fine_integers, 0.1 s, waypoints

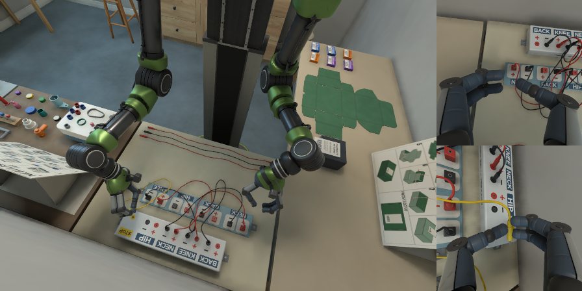R 577 -153 111, 55 50 -67, 76 2 65, 3, tips 0 -10 128, 12 10 130, -12 10 131. L 454 241 152, 57 -1 -82, -1 -100 1, 18, tips 0 18 130, 12 -17 131, -12 -17 131. Base. Camera 664 124 810, -52 -10 -85, -28 96 6
57694,-15346,11080,17266,21512,12137,292,0,-991,12847,1151,1007,13048,-1151,1015,13059,45422,24126,15201,29888,-112,9394,1757,0,1802,12957,1151,-1677,13055,-1151,-1653,13055,0,0,0

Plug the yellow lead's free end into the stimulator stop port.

58021,-14644,11878,18498,19609,15443,54,0,6,12211,1152,267,12690,-1151,235,12651,45425,24164,15160,29901,-131,9531,1814,0,1873,12949,1152,-1726,13070,-1152,-1685,13074,-34,13,0
